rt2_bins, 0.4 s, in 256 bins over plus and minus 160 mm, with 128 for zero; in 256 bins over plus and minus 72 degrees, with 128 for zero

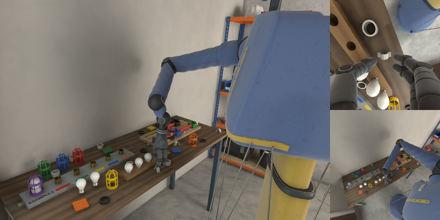R 500 -101 63, 7 1 -100, -57 82 -3, 42, tips 0 -33 177, 15 31 178, -15 32 178. Base. Camera 239 964 744, 21 -92 -32, -97 -23 5

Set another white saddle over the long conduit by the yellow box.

0 127 129 106 129 128 127 184 128 128 128 128 128 128 128 128 128 128 128 128
